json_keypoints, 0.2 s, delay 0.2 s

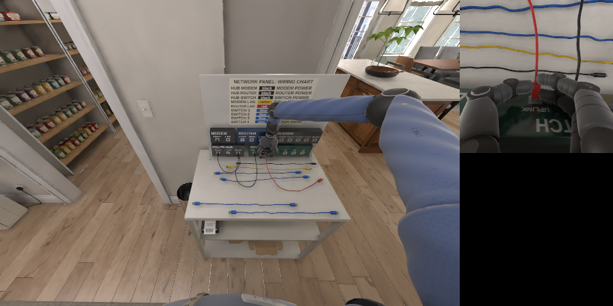R 908 -246 79, 5 2 -100, 1 100 2, 7, tips 0 -17 158, 15 9 159, -15 16 160. Base. Head 0 42. Camera 141 -6 811, 74 0 -67, 0 -100 0
{"arm": {"points": [901.5, -248.8, 199.1, 907.8, -259.3, 78.9, 907.9, -232.5, 79.6], "thumb": [0.0, -17.1, 158.3], "index": [15.2, 8.9, 159.4], "middle": [-15.2, 15.5, 159.7]}, "base": [0.0, 0.0, 0.000], "head": [0.000, 0.734]}

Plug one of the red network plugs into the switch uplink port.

{"arm": {"points": [912.3, -249.1, 199.8, 918.6, -256.0, 79.8, 918.5, -236.0, 80.3], "thumb": [0.0, -4.4, 150.9], "index": [15.2, -1.4, 153.8], "middle": [-15.2, 5.1, 154.9]}, "head": [0.002, 0.733]}
